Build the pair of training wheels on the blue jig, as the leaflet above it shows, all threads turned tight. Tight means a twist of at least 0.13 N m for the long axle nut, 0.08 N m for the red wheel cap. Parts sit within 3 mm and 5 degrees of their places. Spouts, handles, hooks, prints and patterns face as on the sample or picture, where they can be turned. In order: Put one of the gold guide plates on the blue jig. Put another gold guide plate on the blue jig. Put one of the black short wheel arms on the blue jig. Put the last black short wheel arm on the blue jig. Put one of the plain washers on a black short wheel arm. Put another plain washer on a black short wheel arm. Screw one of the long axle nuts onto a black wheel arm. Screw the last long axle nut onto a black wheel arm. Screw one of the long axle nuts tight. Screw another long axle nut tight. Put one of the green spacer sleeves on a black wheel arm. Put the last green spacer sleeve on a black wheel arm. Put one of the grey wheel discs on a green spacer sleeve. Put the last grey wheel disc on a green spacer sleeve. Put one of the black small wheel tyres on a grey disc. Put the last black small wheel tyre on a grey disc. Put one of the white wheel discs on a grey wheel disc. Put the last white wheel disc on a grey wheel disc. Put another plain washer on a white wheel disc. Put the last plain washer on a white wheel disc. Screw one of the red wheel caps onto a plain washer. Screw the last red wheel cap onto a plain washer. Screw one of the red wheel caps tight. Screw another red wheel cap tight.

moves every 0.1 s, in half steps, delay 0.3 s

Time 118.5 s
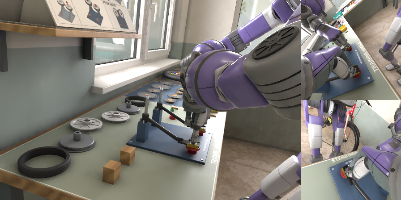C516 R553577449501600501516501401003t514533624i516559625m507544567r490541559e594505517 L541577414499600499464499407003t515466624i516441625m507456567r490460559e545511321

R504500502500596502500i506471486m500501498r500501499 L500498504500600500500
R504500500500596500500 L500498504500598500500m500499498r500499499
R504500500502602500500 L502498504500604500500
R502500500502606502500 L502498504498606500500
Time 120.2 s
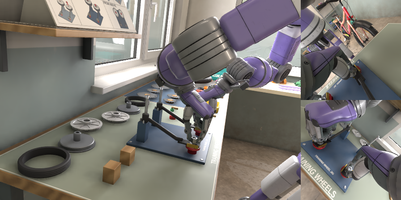C516 R553576449501600500400501507007t515532624i515561626m507545563r490542556e634528498 L541577414500600500418500557007t517468624i515438626m507455562r490458556e525510362

R500498500500396500500t500495500i499507499m500500504r500499505 L498500500500396500500m500501507r500502506
R498498500498396500500i500505500m500498505r500499505 L498500498500396500500m500501505r500502506
R498498500498398498500i500501500m499500507r500499506 L498500498500398500500t499501500i500499500m500501507r500501506
R496498502498398498500r500499505 L498500498500398500500m500500505r500500504
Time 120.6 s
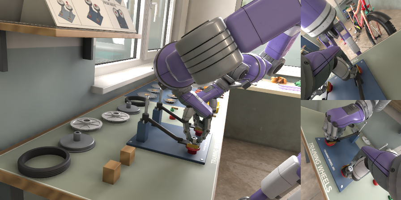C516 R553577449501600501405501468011t515529624i515564625m507544564r490542557e629520509 L541577414500600500402500521011t516471624i515436626m507455563r490458556e526510354

R496498502498400498500m500501504 L498500498502400500500m499500505r500500503e539492415
R496498500498398500500i500499500m500500502 L498500498502398500500
R498498498498396500500m500500502r500500501 L498500498502396500500m500500502r500500501
R500498498498396498500 L502502498500396500500
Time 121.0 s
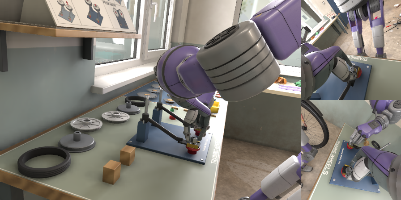C516 R553577449501600502453502412016t515526624i515569625m506543572r490540564e612507521 L541577414500600499415500448015t515474624i515432626m507457571r490460564e534511336

R500498498498394498500 L502500500500396502500m500500501
R498498498498392498500 L502498502502394502500
R500498498500392498500 L500498500502394502500e609560489
R500498498502394498500 L500500500502394502500
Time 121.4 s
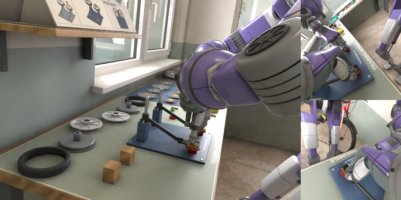C516 R553577449500600501526501404016t515526624i515569625m506543574r490540566e595505518 L540577414501600499474499403015t515474624i515432626m506457574r490460566e544511321

R500500498502394500500 L500500498500394502500
R500500498500408500500e438490450 L498500498498406502500
R498498500500448498500 L498500498498446502500
hold
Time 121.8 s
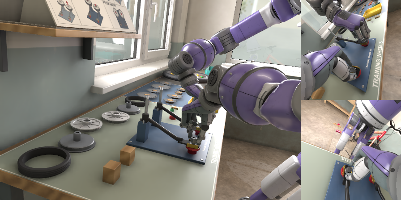C516 R553577449500600500587500451016t515526624i515568625m506543574r490540566e578505506 L541577414501600500550500413015t515474624i515432626m506457574r490460566e566522319

R500500500502498500500
R500500498 L500500500500500502500
hold
hold
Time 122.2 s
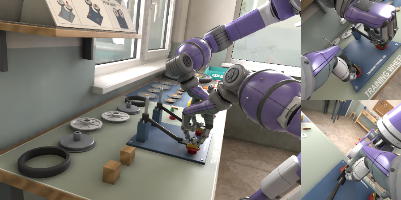C516 R553577449501600500600499492016t515526624i515568625m506543574r490540566e570504500 L540577414501600500582499443015t515474624i515432626m506457574r490460566e580531327

R498500500498494500500t500502500i500497500 L500500500500492500500t500497500i500505500
R498500500498490500500t500503500i500496500 L500500498500484500500t500496500i500506500
R500500500500492500500i500496500 Lt500496500i500506500
Rt500503500i500496500 Lt500496500i501506500
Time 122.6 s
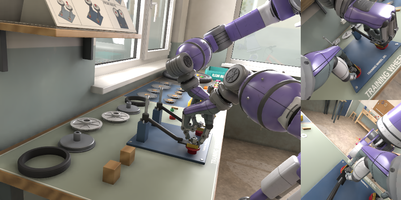C516 R553577449500600501600500493016t515526624i515568625m506543574r490540566e569504500 L540577414500600500582500443015t515474624i515432626m506457574r490460566e581531327

Ri500496500 Lt500497500i501506500
Rt500503500i500496500 Lt500497500i500501499
Ri501495500 Lt500496500i500500499
R500500500500508500500t500503501i500501500 L502500500500508500500t500495498i501510497
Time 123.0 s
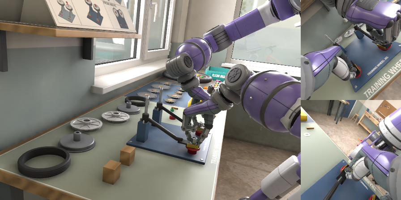C516 R553577449500600500600500498010t515529624i515564625m506543574r490540566e569504499 L540577413500600500586500449007t515469624i515438626m506457574r490460566e583532328

R498500500500544502500t500503501i500501500 L500500500500544500500t502484495i504522493m500500497r500500498
R498500502500584502500t500501500 L500500502500584500500t503475489i506532486r500500497e397442443
R500500502498602500500t501510496i502487496m500500499r500500499 L502500500500602500500t503472488i506533484m500500497r500500497
R500500502498606500500t502520492i504475491m500500497r500500497 L502500500500606498500t504471487m500500497r500500497
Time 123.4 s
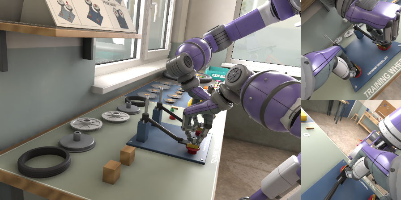C516 R553577449500600500600500491007t515532625i516562626m506544574r490540566e571504501 L541577414500600500582500443004t515467624i515439626m506457574r490460566e579530325

R500500502500606500500t504529487i506468485e578500553 L500500498500606498500m500500497r500500497
R498500502500606500500m500500497r500500497 L500500498500606498500i506531485m500500497r500500497
R498500502500606500500m500500497r500500497 L498500498500606498500m500500497r500500497
R500498502500608502500m500500497 L498500500498608498500e431480554
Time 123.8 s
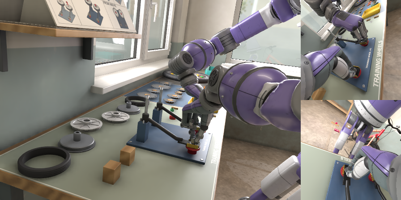C516 R553577449500600500566500425004t515534624i516561625m506544572r490540564e587506513 L541577414499600500520500402003t514467624i516442626m506456570r490460562e553514318

R500500502500602502500m500500497r500500497 L500500500498604500500t504472488i506532484m500500497r500499497
R500500500498602502500e587512514 L500500500500604500500
R502498500498600502500t502527488m500500497r500501497 L500500500500602498500t504472488m500500497
R502498500500598500500e586542479 L500500500498600500500m500499498r500499499
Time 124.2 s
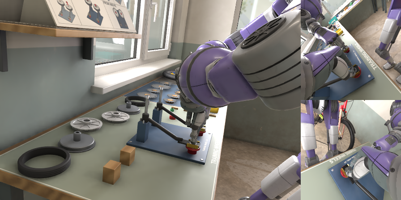C516 R553577449501600501493501400003t516534624i516560625m506544569r490540561e604505521 L540577414499600500445499416003t515466624i516441626m506456567r490460558e537509328

R502500498500600500500m500500497r500501498 L500500500498600500500
R502500498502604502500 L500500500498604500500
R500498498502606502500m500501497r500501499 L500500500498606502500
R500498500500608502500 L500500500500606502500e478486586
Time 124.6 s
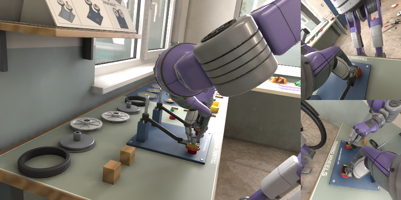C516 R553577449501600500434501425003t516534624i516560625m506544566r490541558e618510519 L541577414500600501405500468003t515467624i516441626m506456564r490458556e530510340

R500498500500578500500 L500500500500574500500
R500498500502534500500 L500500502500530500500
hold
hold
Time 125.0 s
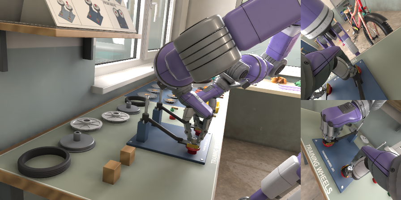C516 R553577449500600499400500500004t515534624i516560625m507545563r490542556e635528499 L541577414500600500414500551004t515467624i516441626m506455563r490458556e524508361

hold
L500498500500500500500
hold
R498498498
hold
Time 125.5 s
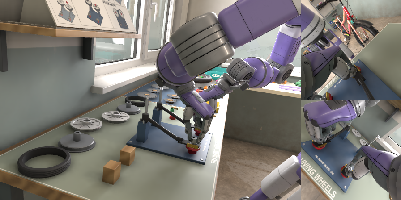C516 R553577449500600500400500508004t516534624i516560625m507545563r490542556e635529497 L541577414500600500417500556004t515467624i516441626m506455563r490458556e524508362

hold
Rt501519493i503480492 L500500502t503481493i503521491r500499500
Rt500505499i501495499 Lt501495499i501505499r500499500
Rt500499500i500501500 Lt500501500i501499500r500501500
R500498500500492500500t500499500i500501500 L500500502500494502500t500501500i501499500r500501500
R500500500500456500500t500499500i500502500 L500500500500456502500t500502500i500499500
R500500500500416500500t501499500i500502500 L500500500500416500500t500502500i500499500
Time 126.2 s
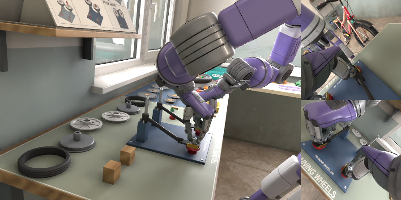C516 R553577449500600500400500508005t516533624i515560625m507545563r490542556e635529497 L541577414500600500417500556005t516467624i516441626m506455563r490457556e524508362

R500500500500398498500t500495500i499505500m500500502r500499502 L498500500500400498500t500507500i499493499m500500502r500501502
R500500502500396498500t500494500i500505500m500497504r500499505 L498500500502396500500i499492498m500501505r500501505
R500500502498398500500t499496500m500500505r500499505 L498502498502398500500t500504500m500501504r500501507e528500410
R500500502498398500500t500499500i500502500m500498505r500499506 L500502498500398500500t499500500i499498500m500502505r500501506
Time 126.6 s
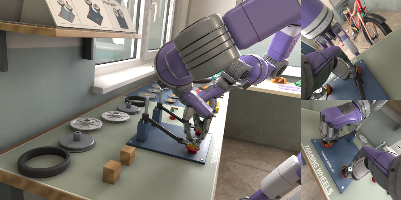C516 R553576449500600500403500476009t516530624i516562625m507545563r490542556e631523507 L541577414499600500404500527009t515470624i516438627m506455563r490458556e525509356

R500500502498402498500m500500507r500499505 L500500498500402500500t500499500i500501500m500500506r500500505
R498500504498398498500t500501500 L500500498502398500500r500500503
R498500500498396498500m500501504 L500500498502398500500i500502500m500500502
R500498498498394498500 L500500498502396500500m500500502
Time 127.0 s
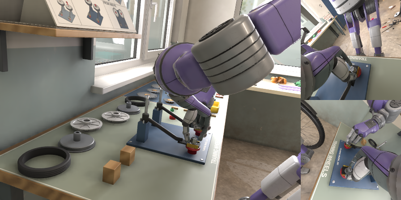C516 R553577449499600501446500416016t515525624i515567625m507544568r490541562e615509520 L541577414500600499412499453017t515475624i515430625m506457568r490460563e532510337

R502498498500398498500 L500500500502398500500
R502500500500398500500 L502500500502402502500
R502500500500396500500 L504500500500400502500
R502500498502396498500e416494449 L502500500500398502500
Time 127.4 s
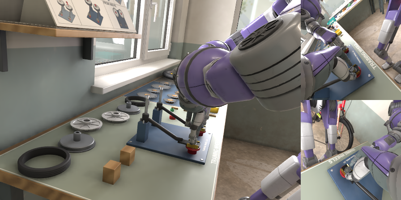C516 R552576449500600500529500404015t515526624i515568625m507544574r490540566e593506516 L540577414500600499478499402015t515474624i515432625m507457574r490460566e546510320

R502500500502396498500 L500500500500394502500
R500500500502396498500 L498500500500394502500
R500500502502426498500 L500498498500424502500
R500500500502466500500 L502500498498464502500
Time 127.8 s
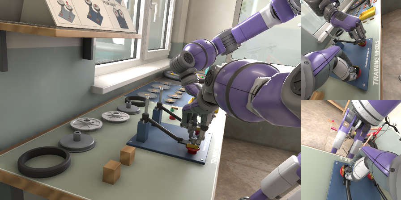C516 R553576449499600499587500451015t515526624i515568625m507544574r490540566e576505505 L541577414501600500551499414015t515474624i515432625m507457574r490460566e567523320

L500500500498492502500
hold
R500500500500500498500
hold
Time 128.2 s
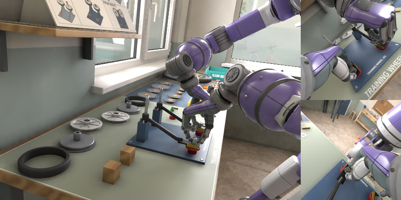C516 R553576449500600500600500492015t515526624i515568625m507544574r490540566e570505500 L541576413501600500583500444015t515474624i515432625m507457574r490460566e578530326

Rt500504500i500496500 Lt500497500i500503500
R502502502t500505500i500495500 L500502500t500496500i500504500
Rt500505500i500495500 Lt500496500i500504500
R502502500t499504500i500494500 L502502500500502500500t500496500i500504500
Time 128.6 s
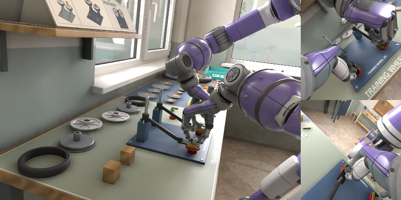C516 R553576449500600500600500492015t515526624i515568625m507544574r490540566e570505500 L540576413500600500583500444015t515474624i515432625m507457574r490460566e578530326

Rt499504500i500494500 Lt500497500i500504500
Rt500502500i500499500 L500500500t499497500i500504500
Rt501509497i501491497 Lt500497500i499500500
Rt502520493i503480492m500500497r500500497 Lt500496500i500499500
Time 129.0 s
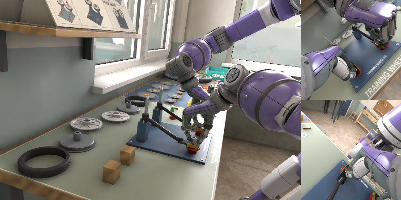C516 R553577449500600500600500492006t515531625i515562626m507544574r490540566e570505500 L541577414500600500582500443008t515469624i515437625m507457574r490460566e578530326

R500500500500512500500t504530487i506471486 L500500500500512500500t501493498i502509497m500500499
R500500500500552500500i506471486m500500497r500500497e526500526 L500500500500552500500t502483494i504521493m500500497r500500497
R500500500500588500500t504530487i506471486m500500497r500500497 L500500502500588500500t503473488i506530486
R498500502500600500500m500500497 L500500500500602500500t503472487i505530486m500500497r500500497
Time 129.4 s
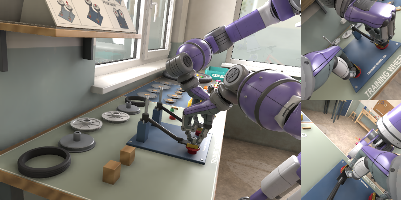C516 R553577449500600500600500492004t515533624i515560626m507544573r490540565e570505500 L541577414500600500582500443006t515467624i515437626m506457574r490460566e578530326

R500500502500604500500m500500497r500500497 L500500500500604498500t503471487m500500497r500500497
R500500502500602500500 L500500500500600498500m500500497
R500500502500602500500m500500497r500501497e580494547 L500500500500600498500m500500497r500500497
R500500502500602500500 L498500500500602498500t504471487m500500497r500499497
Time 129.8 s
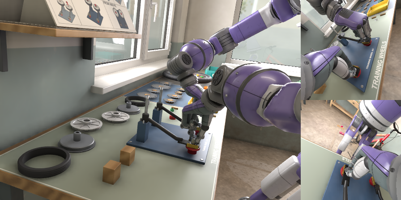C516 R553577449500600500575500434003t515534624i516559625m507544569r490540560e584507511 L541577414499600499531500405003t515466624i516440625m507456571r490460562e555516318

R500500502500604502500 L498500500500604498500
R500500502500604502500m500500497r500501499 L500500502500606498500m500500497r500499498
R502500502500604502500e592516508 L500500502498608498500
R502500502500600500500 L500498502498604500500m500500497r500499498
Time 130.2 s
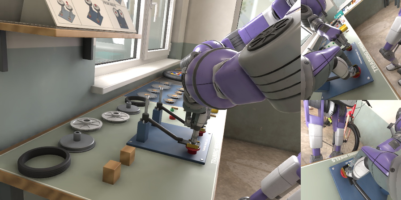C516 R553577449501600500508500400003t515534624i516560625m507544566r490541557e601506520 L540577414499600500458499409003t516466624i516440625m507456567r490459559e537507325

R502500500500600500500m500501499r500501499 L502498502500602500500
R502500500502602502500 L502500502498602500500
R502500500502606502500 L502500502498606500500m500499499r499499500
R502500500502606502500 L502498502498606500500
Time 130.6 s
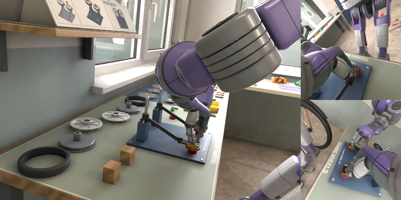C516 R553577449501600500444501417003t515534624i516560625m507544563r490542557e615509520 L540577414500600500410500457003t516466624i516440625m507456565r490458557e530508338

R502500500502600500500 L502498502498600500500
R502498502502562500500 L502498502498562500500
R502498500502522500500 L502498500498524502500
R500500500502504500500
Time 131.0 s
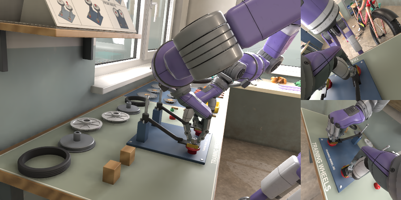C516 R553577449501600499402501480004t515534624i516560625m507545562r490543556e631523507 L541577414500600500405500532003t516466624i516440625m507455563r489457556e524508356

hold
R502498500502500500500 L502498500500500500500
hold
hold
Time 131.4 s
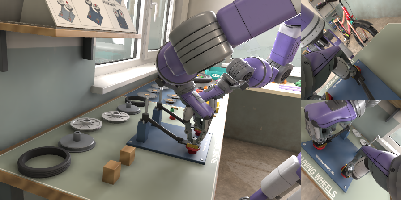C516 R553577449500600499400501507004t515534624i516560625m507545562r490543556e635529498 L541577414500600500418500557003t517466624i516441625m507455563r489457556e523507363

L504496500
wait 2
Rt503523491i504477490 Lt501477491i504522491
Rt501508498i501492498 Lt500492498i501508498
Rt500499500i499500500 Lt500501500i500499500
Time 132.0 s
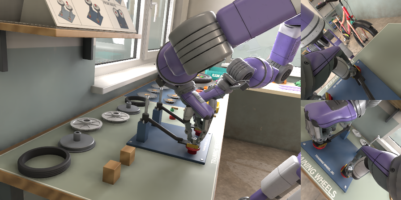C516 R553577449500600500400500507004t515534624i516560625m507545562r490543556e635529497 L541577414500600500418500557004t517466624i516441625m507455563r489457556e523507363

R500500498500492500500t500499500i496501500 L502498500500492500500t500501500i500499500
R500500500500456500500t501498499i499501499 L502498500500456500500t500501499i500498499e503498468
R500500500500418500500t501498500i499502499 L502500500500418500500t500501500i500498500
R500500500498398498500t500494500i499505499m500500502r500499502 L498500500502398500500t500504499i500494500m500500502r500501501
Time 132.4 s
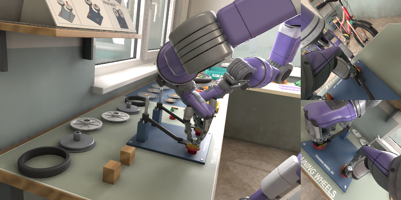C516 R553577449500600500400500507006t515532624i516562626m507545562r490543556e635529498 L541577414500600500417500556007t517469625i516440625m507455563r489457556e523507363

R500500500498396498500i499506500r500499505 L498502500502396500500t499505500r500501505
R498498502498398500500i500504500m499499507r500497506 L498500498500396500500i500496500m500501507r501503507e528500410
R498500502498400500500i500501500m499500506r500498506 L498500498500398500500t499501500i499498500m499500506r501502507
R498500502498402500500m500499504r500499505 L498500500502400500500m499500506
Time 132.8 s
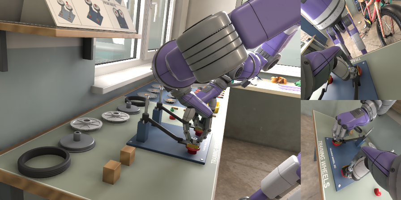C516 R553577449501600501420501440014t515527624i515567625m507545564r490542558e623514516 L541577414499600500401499489014t516474624i516435625m507455564r489458558e527508347

R498498502498400500500m500500502 L498500498502400500500m500500505r500500503
R498498500498400498500m500500502r500500502 L500500498502400500500m500501504
R500498498498398498500m500500502 L500500498502400500500m500500502
R500498496498398498500m500500502 L500500500502400502500m500500501
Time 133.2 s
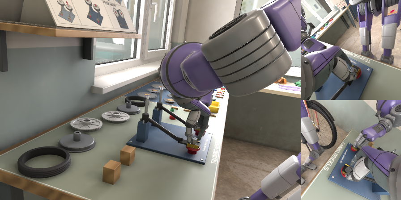C516 R553577449500600501472501404015t515526624i515568625m506544570r490540564e610506521 L541577414500600499428499431016t515475624i515432625m506456571r490460565e533508333

R500498498500398498500m500500502 L500500500502400502500
R500500498500398498500m500500502 L502500500502398502500
R500500498500396500500m500500502 L500500500502396502500
R500500498500394500500 L500498500502394502500
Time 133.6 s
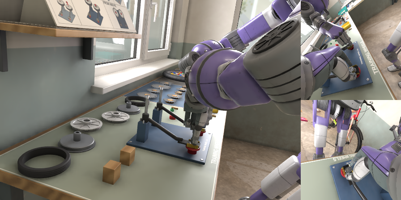C516 R553577449500600500553500415015t515526624i515568625m506544572r490540566e589506514 L541577414500600499503499400016t515475624i515432625m506457574r490460566e548511318

R500500500502396500500 L498498500500396502500
R500498500502420498500 L498500498500418502500
R500498500502462498500 L500500498500460502500
L500500500498490502500
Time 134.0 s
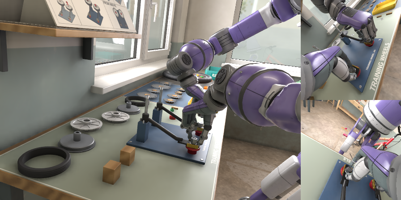C516 R553577449500600499597500476015t515526624i515568625m506544574r490540566e574506502 L541576414501600500571499430015t515475624i515432625m506457574r490460566e570526322

hold
R500500500500500500500
R500500500
hold
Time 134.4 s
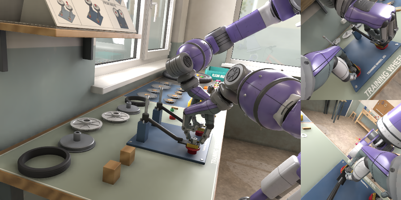C516 R553577449501600500600500493015t515526624i515568625m506544574r490540566e571506500 L541576413500600500583500444015t515475624i515432625m506457574r490460566e576529325

hold
R500502500 L498502500
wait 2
Ri500501500
Rt500504500i500496500 Lt499496500i500504500
R500498498500500502500 L500500500502500500500
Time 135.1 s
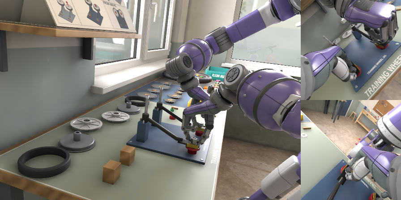C516 R553577449500600500600500493015t515526624i515568625m506544574r490540566e571506500 L541577413500600500583500444015t515475624i515432625m506457574r490460566e576529325

Rt500504500i500496500 Lt500496500i500504500
Rt500504500i500496500 Lt500496500i500504500
Ri500496500 Li500504500
Rt500503500i500496500 Lt500497500i500505500
Rt500499500 L500500500t500497500i500499500
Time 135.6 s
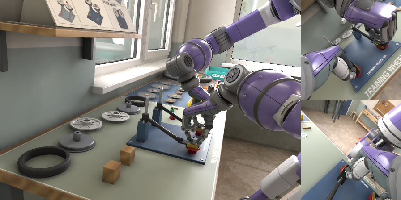C516 R553577449500600500600500493009t515530624i515565625m506544574r490540566e571506500 L541577413500600500583500444009t515471624i515436625m506457574r490460566e576529325

R500500500500508500500t501510497i502489497m500500499r500500499 L500500500500508500500t500496500
R500500500500544500500t502521492i504479491m500500497r500500497e520500524 L500500502500544500500t501491497i502512496m500500499r500500499e446468471
R500500500500582500500t504530487i506472486 L498500502500582502500t502481493i504525491m500500497r500500497
R498500502498600500500i505473487m500500497r500500497 L498500500500600500500t503472487i506532485
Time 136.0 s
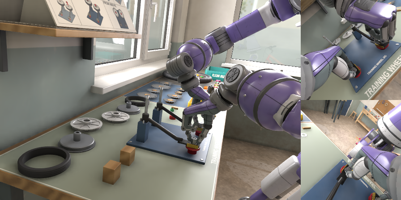C516 R553577449500600500600500492007t515531624i515562626m506544574r490540566e571506500 L541577414500600500582500443006t515468624i515437626m506456574r490460566e576529325

R498498502498604500500m500500497r500500497 L500500500500606498500t503471487i506529486m500500497r500500497
R500498502500602500500m500500497e578498551 L498498500500602500500i506529486m500500497r500500497
R500500502500604500500m500500497r500500497 L498498500500602500500m500500497
R500500502498602500500 L498498500500602498500m500500497r500500497
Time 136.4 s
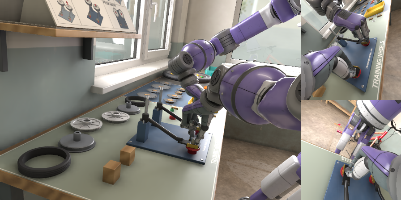C516 R553577449500600500572500431003t515534624i516559625m507544570r490540561e584507510 L541577414500600500527500404003t514467624i516441625m507456571r490460563e555515317

R500500502498600502500m500500497r500501497 L496498500500600498500
R502500502500600502500 L498498502500600500500m500500497r500499497
R502498502500596500500m500500497 L498498502500598500500
R502500500498596500500m500500497r500501499 L498498502500598500500t504472487m500500497r500499498
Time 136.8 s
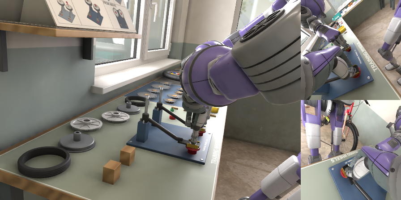C516 R553577449500600500504500400003t515534623i516560625m507544567r490540558e601506519 L541577414499600500454500411003t515466624i516441625m507456567r490460559e537506325

R502500500500596502500 L498498502500596500500
R504500498500596502500 L500498504498596500500
R502500498500600502500t505528488m500501500r500501499 L500498504498602500500m500499498r500499499
R502498500500606502500 L500498502500608500500
